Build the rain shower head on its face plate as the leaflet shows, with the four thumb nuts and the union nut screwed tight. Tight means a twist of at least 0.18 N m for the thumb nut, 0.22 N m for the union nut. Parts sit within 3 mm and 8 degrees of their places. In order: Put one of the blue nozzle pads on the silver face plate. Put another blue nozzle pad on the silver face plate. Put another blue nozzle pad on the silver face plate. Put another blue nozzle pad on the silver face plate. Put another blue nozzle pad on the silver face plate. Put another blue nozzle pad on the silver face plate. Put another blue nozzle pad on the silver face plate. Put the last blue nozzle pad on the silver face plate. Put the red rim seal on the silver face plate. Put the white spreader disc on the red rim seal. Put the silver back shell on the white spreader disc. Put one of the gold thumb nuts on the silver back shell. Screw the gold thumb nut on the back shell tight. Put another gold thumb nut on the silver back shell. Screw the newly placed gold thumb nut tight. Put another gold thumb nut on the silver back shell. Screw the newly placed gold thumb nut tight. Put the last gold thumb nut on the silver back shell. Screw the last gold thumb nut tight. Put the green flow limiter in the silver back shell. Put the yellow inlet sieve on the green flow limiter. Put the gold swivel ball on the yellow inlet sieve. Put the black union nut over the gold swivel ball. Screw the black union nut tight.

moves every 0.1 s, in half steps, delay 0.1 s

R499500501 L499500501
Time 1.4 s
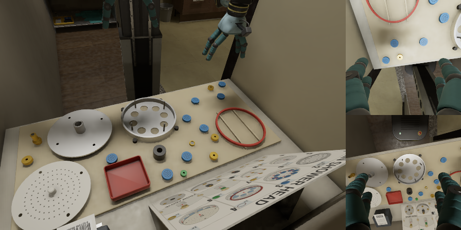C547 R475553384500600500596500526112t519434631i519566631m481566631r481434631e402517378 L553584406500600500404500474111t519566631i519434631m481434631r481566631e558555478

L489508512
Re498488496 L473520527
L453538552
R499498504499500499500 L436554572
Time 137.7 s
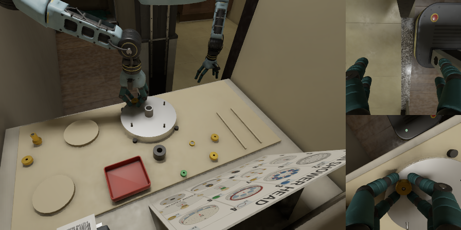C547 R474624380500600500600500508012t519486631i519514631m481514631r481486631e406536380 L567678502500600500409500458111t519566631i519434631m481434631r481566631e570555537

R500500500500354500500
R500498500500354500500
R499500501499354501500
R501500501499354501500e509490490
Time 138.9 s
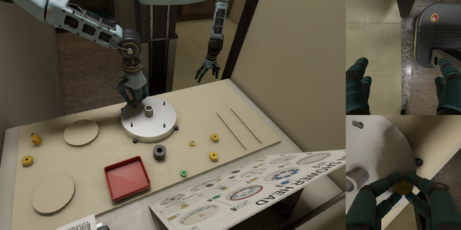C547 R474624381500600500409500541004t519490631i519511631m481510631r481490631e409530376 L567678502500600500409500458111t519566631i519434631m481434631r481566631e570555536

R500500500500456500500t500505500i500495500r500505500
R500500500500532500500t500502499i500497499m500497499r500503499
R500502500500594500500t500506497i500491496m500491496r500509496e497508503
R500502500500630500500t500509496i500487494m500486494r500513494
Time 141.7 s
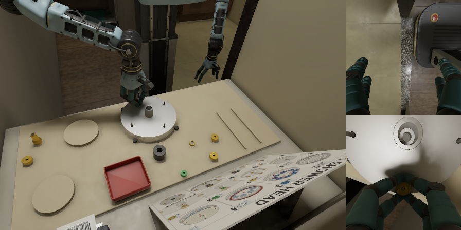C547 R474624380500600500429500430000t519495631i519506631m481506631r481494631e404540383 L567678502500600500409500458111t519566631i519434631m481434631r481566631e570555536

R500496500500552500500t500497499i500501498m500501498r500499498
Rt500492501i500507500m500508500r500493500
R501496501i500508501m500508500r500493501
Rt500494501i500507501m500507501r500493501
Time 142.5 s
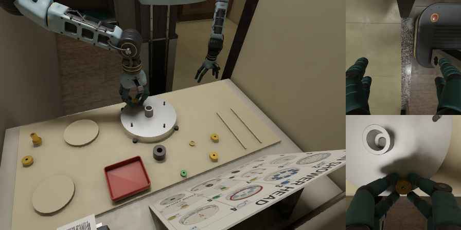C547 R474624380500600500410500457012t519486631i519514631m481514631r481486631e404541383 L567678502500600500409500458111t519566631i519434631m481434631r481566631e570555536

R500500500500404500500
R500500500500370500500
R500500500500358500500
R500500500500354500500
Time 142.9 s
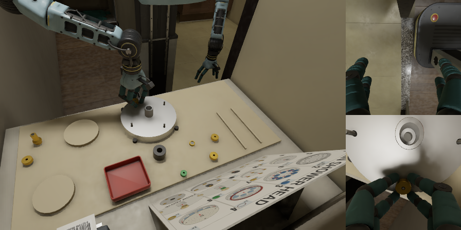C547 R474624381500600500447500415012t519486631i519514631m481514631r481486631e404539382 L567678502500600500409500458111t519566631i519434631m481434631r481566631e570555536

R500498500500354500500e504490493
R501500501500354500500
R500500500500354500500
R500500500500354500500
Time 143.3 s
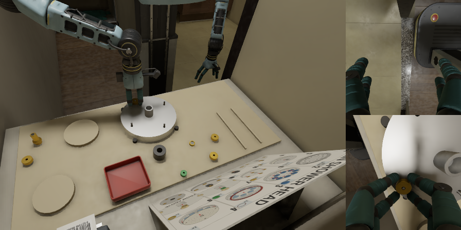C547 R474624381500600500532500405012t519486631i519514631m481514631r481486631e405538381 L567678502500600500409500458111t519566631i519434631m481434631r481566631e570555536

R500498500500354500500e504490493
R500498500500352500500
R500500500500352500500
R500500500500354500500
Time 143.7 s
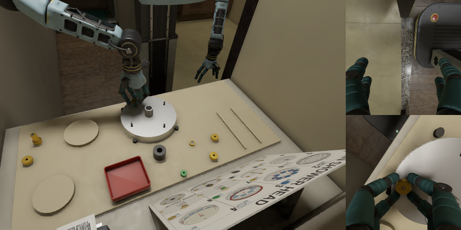C547 R474624380500600500593500464012t519486631i519514631m481514631r481486631e405537380 L567678502500600500409500458111t519566631i519434631m481434631r481566631e570555536

R500500500499354501500e505490491
R500500500499354501500
R501500501499354501500
R501500501500354500500
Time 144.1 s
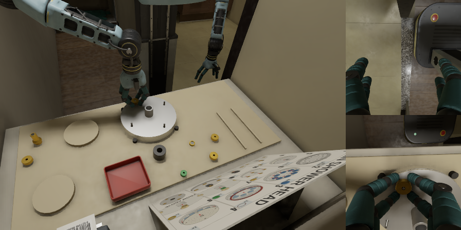C547 R474624380500600500587500550012t519486631i519514631m481514631r481486631e406535379 L567678502500600500409500458111t519566631i519434631m481434631r481566631e570555536

R500498500500354500500e508488491
R499498501500354500500
R500498500499354501500
R500500503499352501500
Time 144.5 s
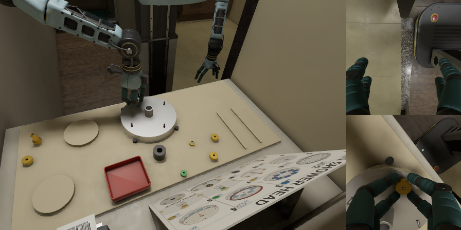C547 R474624381500600500517500599012t519486631i519514631m481514631r481486631e407533378 L567678502500600500409500458111t519566631i519434631m481434631r481566631e570555537

R500500500499352501500
R500500500500354500500e509484490
R500500500500354500500t500505500i500495500m500495500r500505500
R500500500500354500500
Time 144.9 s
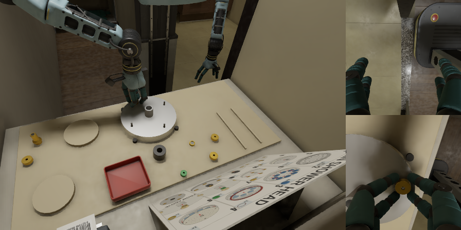C547 R474624381500600500435500576011t519486631i519514631m481514631r481486631e408532377 L567678502500600500409500458111t519566631i519434631m481434631r481566631e570555537

R500500500499362501500t500505500i500495500m500495500r500505500
R500500500499402501500t500505500i500495500m500495500r500505500
R500500500500456500500t500505500i500495500m500495500r500505500
R499502501500532500500t500501499i500498499m500499499r500502499
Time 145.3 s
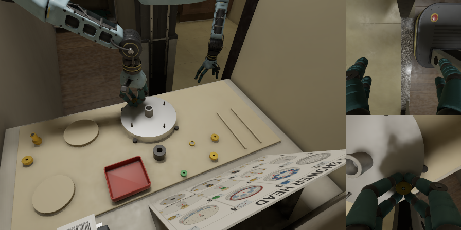C547 R474624380500600500401500513000t519493631i519509631m481508631r481492631e409530375 L567678502500600500409500458111t519566631i519434631m481434631r481566631e570555536

R499502501500594500500t500503498i500494497m500495497r500506497
R499502501500630500500t500506497i500490495m500490495r500510495
R500500500500644500500t499509496i500488494m500487494r500513494e495510506
R500498500500646500500
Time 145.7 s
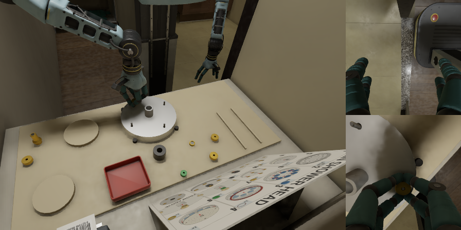C547 R474624381500600500420500561000t519494631i519506630m481507630r481495630e409531376 L567678502500600500409500458111t519566631i519434631m481434631r481566631e570555536

R500498500500648500500
R500498500500646500500
R500498500500646500500
R500498500500646500500
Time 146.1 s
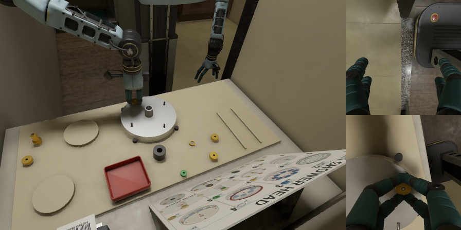C547 R474624380500600500496500600000t519496630i519503629m481504629r481497629e407533377 L567678502500600500409500458111t519566631i519434631m481434631r481566631e570555536

R499498501500648500500e495506506
R499498501500648500500
R500498500500646500500
R501498501500646500500m500490495
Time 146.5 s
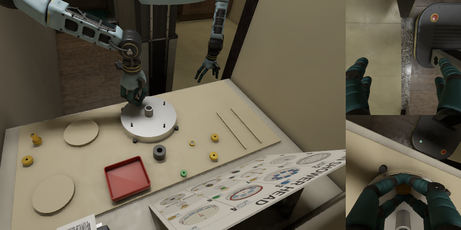C547 R474624380500600500575500566000t519496630i519503629m481504630r481498629e407535379 L567678502500600500409500458111t519566631i519434631m481434631r481566631e570555536

R501498501499646499500
R500498500499648499500e495506506
R500498500499648499500t500506497
R500498500501646499500
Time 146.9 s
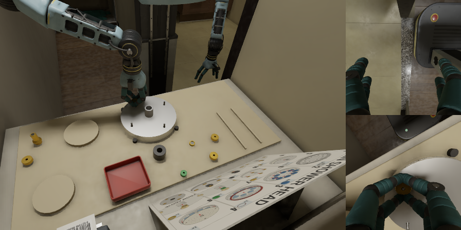C547 R474625380500600500599500484000t519496630i519503629m481504630r481497630e406537380 L567678502500600500409500458111t519566631i519434631m481434631r481566631e570555536

R500498500501646499500
R499498501500646500500
R499498501500648500500e495504506
R500498500500646500500
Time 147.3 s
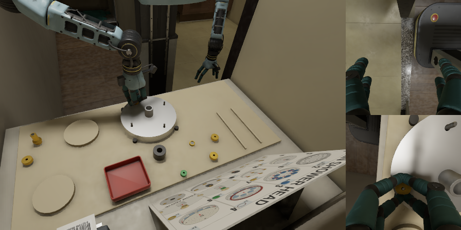C547 R474625380500600500551500414000t519496629i519503629m481504630r481497630e405538381 L567678502500600500409500458111t519566631i519434631m481434631r481566631e570555537

R500498500499646499500i500492496
R500498500499646499500
R499498501499648499500
R501498501500648500500e497504503
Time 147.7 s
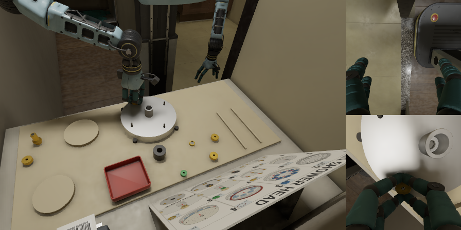C547 R474624380500600500466500406000t519494630i519503629m481505630r481498630e404539382 L567678502500600500409500458111t519566631i519434631m481434631r481566631e570555536

R501498501500640500500
R500500500500598500500
hold
R500500500500516500500
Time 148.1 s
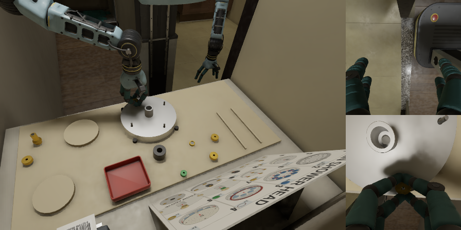C547 R474624380500600500412500453000t519495630i519502628m481508631r481497630e404540383 L567678502500600500409500458111t519566631i519434631m481434631r481566631e570555536

hold
hold
R501498501i500493497r500509495
R500498503500494500500t499501499i500500499m500494496r500501498
R497498503500454500500t499489501i500514502m500507500r500488501
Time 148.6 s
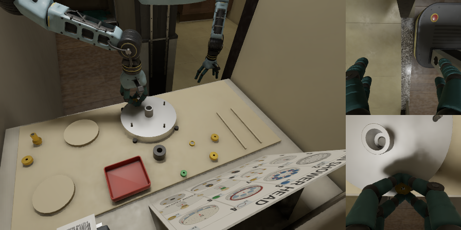C547 R474624380500600500410500456000t519495630i519502629m481508631r481497630e404540383 L567678502500600500409500458111t519566631i519434631m481434631r481566631e570555536

R495500506500410500500t500480501i500523502m500517500r500479501
R486500506500376500500t500480501i500524503m500517501r500478502
R479500505500364500500i500518501r500484501
R479500497500362500500t500496500i500507500r500493500
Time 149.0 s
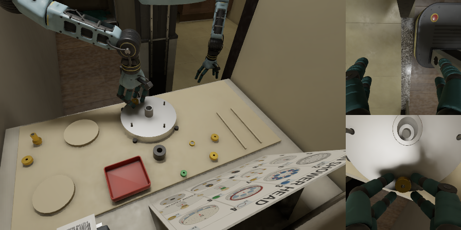C547 R473624381500600500445500417031t519475631i519523631m481522631r481477631e403539383 L567678502500600500409500458111t519566631i519434631m481434631r481566631e570555536

R481500491500370500500r500498500e490480502
R488500489500408500500i500499500
R494500495500452500500
hold
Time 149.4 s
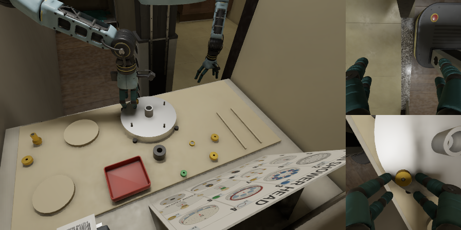C547 R470624380500600500510500401037t519474631i519527631m481526631r481473631e401536384 L567678502500600500409500458111t519566631i519434631m481434631r481566631e570555537

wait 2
R500498500
R499498499t500506500i500494500m500493500r500506500
Rt500512500i500488500m500487500r500512500
Rt500512500i500488500r500512500
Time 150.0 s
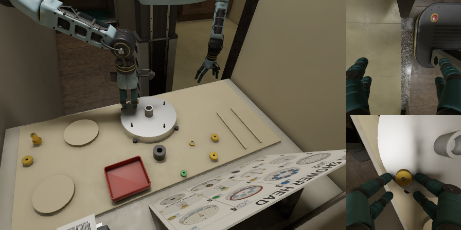C547 R470624380500600500514500401034t519475631i519525631m481524631r481475631e401536384 L567678502500600500409500458111t519566631i519434631m481434631r481566631e570555537

Rt500504499i500494498m500493498r500506498
Rt500514494i500478490m500481490r500519491
Rt500524487i500464478m500469479r500531480
R500500500500502500500t500528485i500460474m500468477r500532478
